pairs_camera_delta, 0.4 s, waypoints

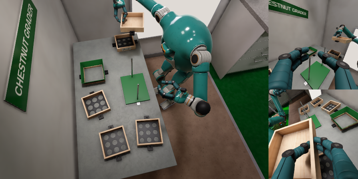R -93 -516 1178, 16 96 22, -95 9 31, 4, tips 0 -10 144, 12 8 146, -12 14 145. L 151 -22 864, -81 -48 33, 59 -73 36, 23, tips 0 21 145, 12 -19 147, -12 -19 147. Base. Camera 1114, 0 -47 -88

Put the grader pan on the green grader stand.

R: position x=+0 y=+1 z=-1 rotation rx=+0.1 ry=+0.5 rz=+0.4 grip=-4 thumb thumb_x=+0 thumb_y=+27 thumb_z=-17 index index_x=+0 index_y=-22 index_z=-11 middle middle_x=+0 middle_y=-21 middle_z=-9 | L: position x=+0 y=+3 z=+0 rotation rx=+0.2 ry=+0.0 rz=+0.0 grip=+1 thumb thumb_x=+0 thumb_y=+1 thumb_z=+0 index index_x=+0 index_y=+0 index_z=+0 middle middle_x=+0 middle_y=+0 middle_z=+0 | base forward=+21 left=+37 turn_left=+2.2
